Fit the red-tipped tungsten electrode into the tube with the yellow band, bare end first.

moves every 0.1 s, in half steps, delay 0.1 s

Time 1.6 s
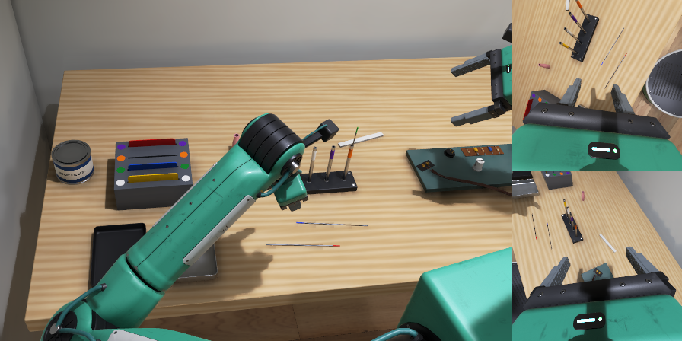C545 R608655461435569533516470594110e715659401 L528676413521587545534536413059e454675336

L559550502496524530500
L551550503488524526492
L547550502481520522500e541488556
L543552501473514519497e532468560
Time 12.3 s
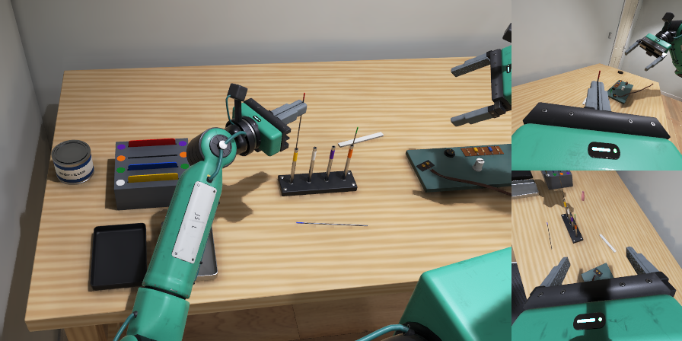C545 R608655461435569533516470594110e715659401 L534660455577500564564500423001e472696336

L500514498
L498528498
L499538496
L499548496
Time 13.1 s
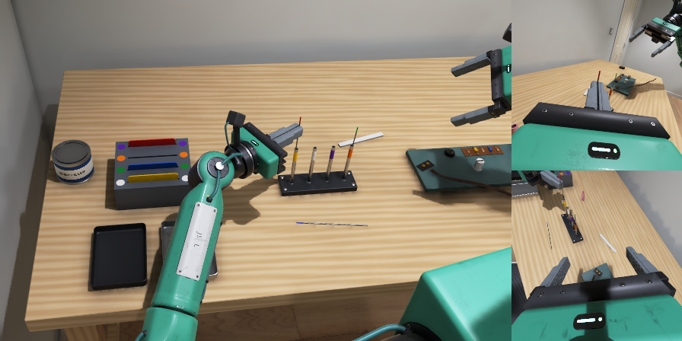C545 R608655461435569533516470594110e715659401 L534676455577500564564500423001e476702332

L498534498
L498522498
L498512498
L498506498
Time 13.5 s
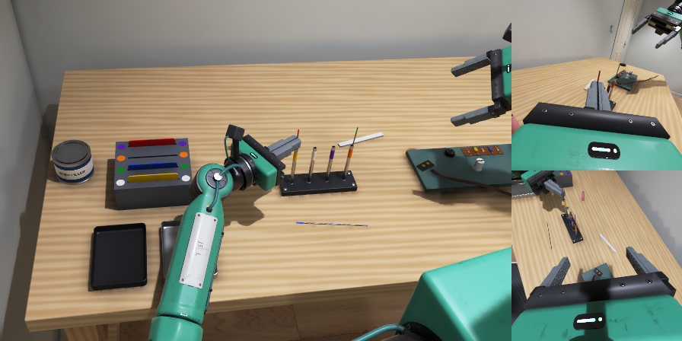C545 R608655461435569533516470594110e715659401 L534683455577500564564500423001e479704330

hold
hold
L500500498500500500517
hold
hold
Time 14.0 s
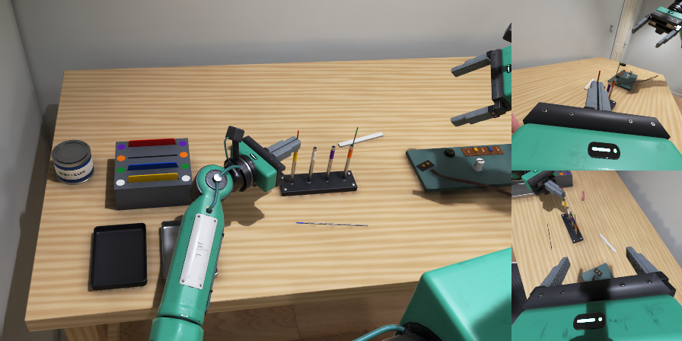C545 R608655461435569533516470594110e715659401 L534683455577500564564500423002e480705330

L498498498
L493496492
L485496484e498502491
L472490476500500500506e488500481
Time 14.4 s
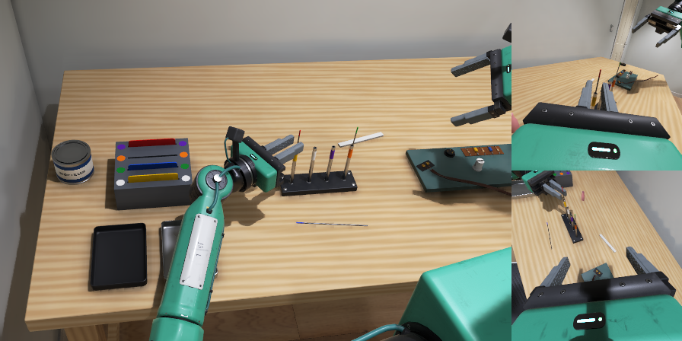C545 R608655461435569533516470594110e715659401 L534683454577500564564500423018e479705329

L460480465e475496472
L450466459500500500514e464490468
L446450454e458484468
L453442459500500500511e460478477
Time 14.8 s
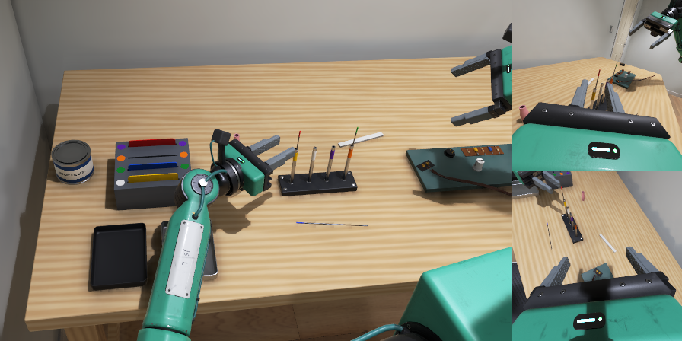C545 R608655461435569533516470594110e715659401 L526680448577501564564500423038e474704323

L465442470
L481458482
L492480490
L499494496
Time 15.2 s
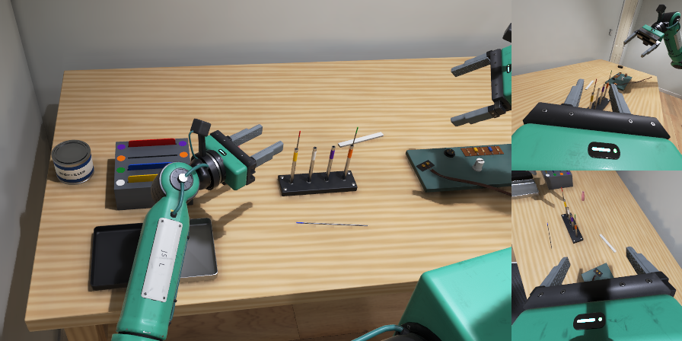C545 R608655461435569533516470594110e715659401 L519669442577501564564500423049e467700319

hold
hold
hold
hold
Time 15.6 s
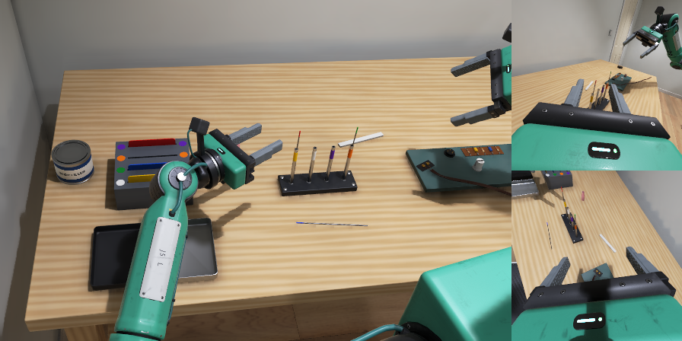C545 R608655461435569533516470594110e715659401 L519669442577501564564500423049e467700319

hold
hold
hold
hold
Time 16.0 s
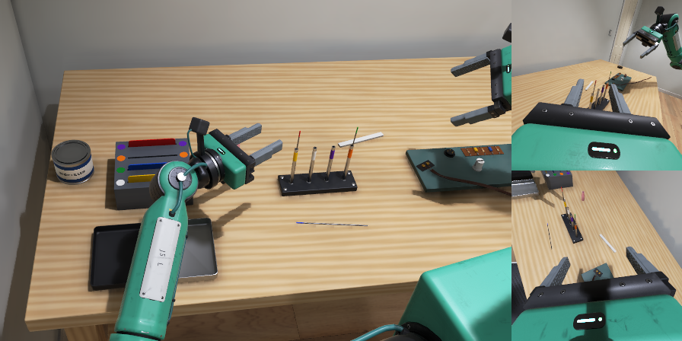C545 R608655461435569533516470594110e715659401 L519669442577501564564500423049e467700319

done
